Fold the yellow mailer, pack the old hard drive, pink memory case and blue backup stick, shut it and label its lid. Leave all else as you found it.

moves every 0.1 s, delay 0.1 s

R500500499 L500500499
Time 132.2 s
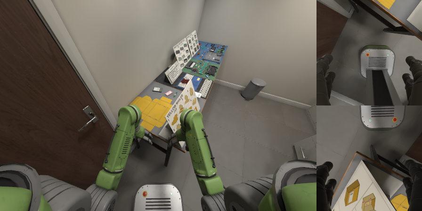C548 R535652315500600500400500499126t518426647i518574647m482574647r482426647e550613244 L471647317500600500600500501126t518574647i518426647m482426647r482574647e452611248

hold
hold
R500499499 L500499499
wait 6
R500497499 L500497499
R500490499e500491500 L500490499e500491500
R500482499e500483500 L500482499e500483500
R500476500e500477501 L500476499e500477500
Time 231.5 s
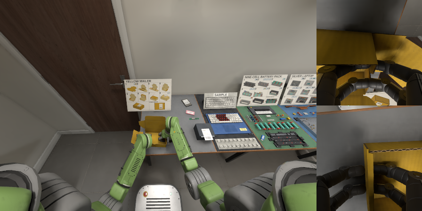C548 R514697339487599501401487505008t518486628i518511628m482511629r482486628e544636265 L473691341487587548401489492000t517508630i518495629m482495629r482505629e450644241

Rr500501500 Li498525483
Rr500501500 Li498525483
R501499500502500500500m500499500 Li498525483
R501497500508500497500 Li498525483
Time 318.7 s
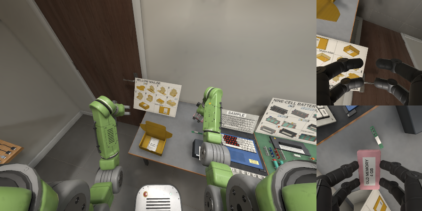C548 R574652364500599516431512429034t518475646i518526646m482525646r482475646e557614280 L442628356495582557400500492019t519518630i518482630m482483630r482517630e449631266

R484453475508512501500
R484455475509512502500
R480457474510512503500
R471466473511512504500
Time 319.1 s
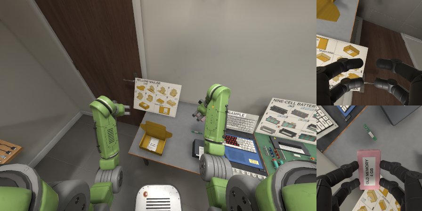C548 R568634355503596528420519442034t518475646i518526646m482525646r482475646e555613272 L442628356495582557400500492019t519518630i518482630m482483630r482517630e449631267

R462478472511511507500e489508467
R455490474510511509500
R451497478508510511500
R448500484505509512500
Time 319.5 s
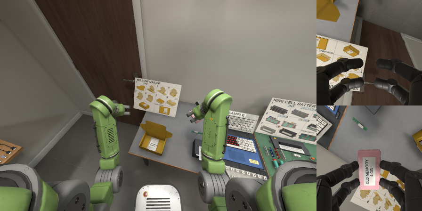C548 R551623343500589545409519463034t518475646i518526646m482525646r482475646e550619256 L442627356495582557400500492019t519518630i518482630m482483630r482517630e449631267

R447501489501508513500
R446501490498508514500
R446500488497508514500
R447500485496508514500
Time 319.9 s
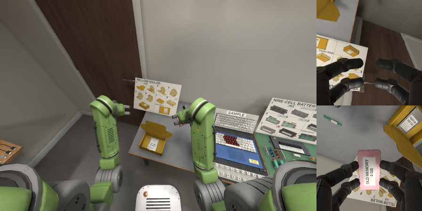C548 R531623339491587548404505474034t518475646i518526646m482525646r482475646e548622255 L442627356495582557400500492019t519518630i518482630m482483630r482517630e449631267

R448500484494508513500e492499504
R448504484491509511500e491493503 Le500500499
R451511485489510509500e490494506
R463528490488511505500e490502507
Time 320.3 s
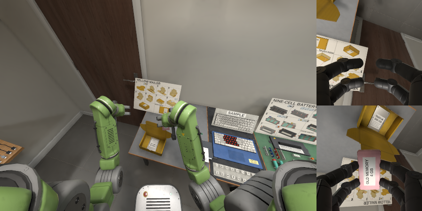C548 R506626332482590541402485489034t518475646i518526646m482525646r482475646e543622257 L442628356495582557400500492019t519518630i518482630m482483630r482517630e449632267

R475543495486512500500e491508508
R484551497485512497500e491509508
R488552498486512496500
R490553498486512496500
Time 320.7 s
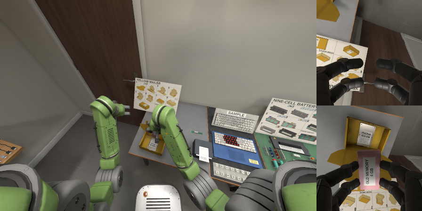C548 R496641330487596527401485508034t518475646i518526646m482525646r482475646e540623260 L442628356495582557400500492019t519518630i518482630m482483630r482517630e449632267

R490552497487511496500
R490553497487511495500
R490549498487511496500
R494530499492507498500
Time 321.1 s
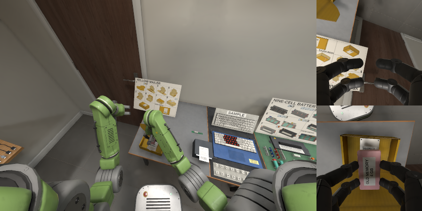C548 R492664329498600508404496527034t518475646i518526646m482525646r482475646e536628265 L442628356495582557400500492019t519518630i518482630m482483630r482517630e449632267

R498511499
hold
hold
hold
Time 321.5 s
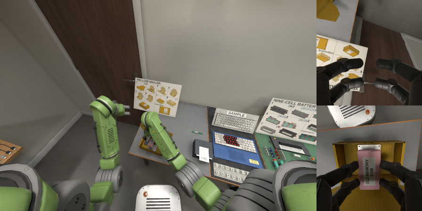C548 R491672328500600500406500533034t518475646i518526646m482525646r482475646e534629267 L442628356495582557400500492019t519518630i518482630m482483630r482517630e450632267

hold
R501499500
hold
hold
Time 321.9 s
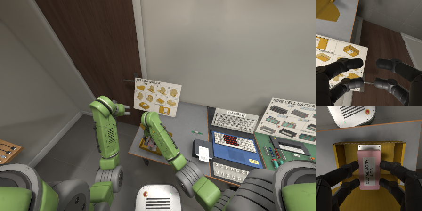C548 R491672328500600501406500533034t518475646i518526646m482525646r482475646e534629267 L442628356495582557400500492019t519518630i518482630m482483630r482517630e449632267

R501499499 L501499499
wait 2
R502518505
R504536511499500500500
R503542508
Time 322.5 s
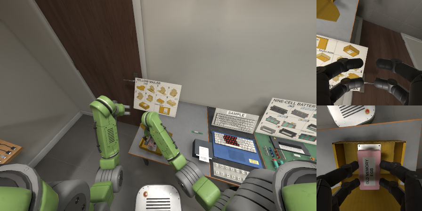C548 R491674330500600501406500533034t518475646i518526646m482525646r482475646e534630268 L442628356495582557400500492019t519518630i518482630m482483630r482517630e449632267

R501539502
R501531499
R501521498
R501510498
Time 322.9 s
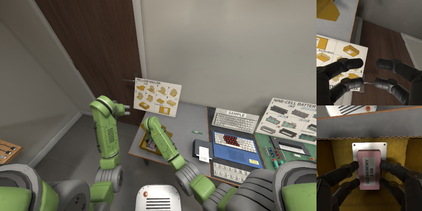C548 R492691331500600499406501533034t518475646i518526646m482525646r482475646e534635268 L442628356495582557400500492019t519518630i518482630m482483630r482517630e450632267

Rt500512496i500483495m500483495r500518494
Rt500504499i500494499m500494499r500506499
Rt500499500i500501500m500501500r500499500
Rt500499500i500501500m500501500r500499500
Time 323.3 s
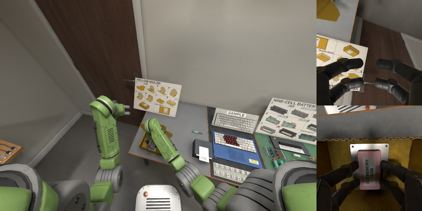C548 R492693332500600500406500533038t518474646i518528646m482527646r482474646e535635268 L442628356495582557400500492019t519518630i518482630m482483630r482517630e449632267

Rt500498500i500501500m500501500r500498500
Rt500498500i500502500m500502500r500498500
Rt500496500i500504500m500504500r500496500
Ri500504500m500504500r500495500
Ri500504500m500504500
hold
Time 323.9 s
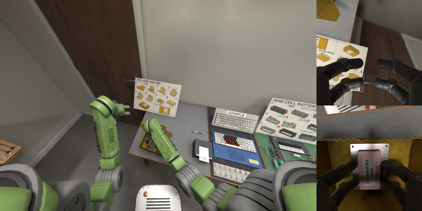C548 R492693332500600500406500533045t518470646i518531646m482531646r482470646e535635268 L442628356495582557400500492019t519517630i518482630m482483630r482517630e449632267

R500500500i500502500r500498500
hold
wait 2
R501478499
R500456498m500500499
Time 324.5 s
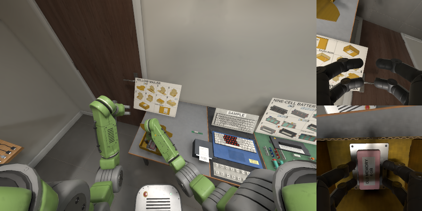C548 R492693332500600500406500533047t518469646i518532646m482532646r482468646e535635268 L442628356495582557400500492019t519518630i518482630m482483630r482517630e449632267

R497447491i500499500m500499500
R495453484t500499500
R496471488m500500501r500500501
R498489495i500500501
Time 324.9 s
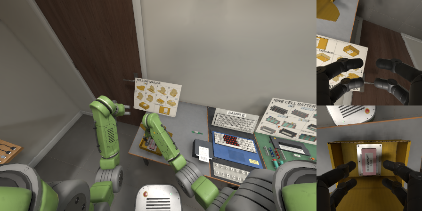C548 R491674328499600500406499533047t518469646i518532646m482532646r482468646e534631267 L442628356495582557400500492019t519518630i518482630m482483630r482517630e449632267

hold
hold
Rt500499501m500501500
Rt500493502i500506501m500506502r500494501
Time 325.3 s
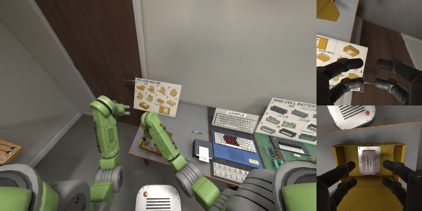C548 R490672327500600500406500533048t518468646i518532647m482532646r482467647e534630267 L442628356495582557400500492019t519518630i518482630m482483630r482517630e450632267

Rt500481504i500519503m500520504r500481503
Rt500469502i500533501m500532501r500467501
R501499499t500466498i500534498m500534498r500466498
Rt500478497i500523497r500477497
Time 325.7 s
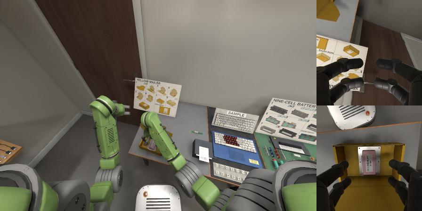C548 R490672327500600500406500533099t518442650i518557650m482557650r482443650e534630267 L442628356495582557400500492019t519518630i518482630m482483630r482517630e449632267

Rt500489497
Ri500504499r500496499
hold
B500499499
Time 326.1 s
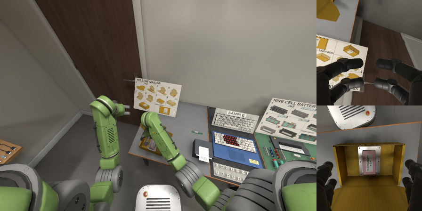C548 R490672327500600500406500533126t518426647i518574647m482573647r482426647e534630267 L442628356495582557400500492019t519518630i518482630m482483630r482517630e449632267

B495493490
B487481475
B478468459
B471460447
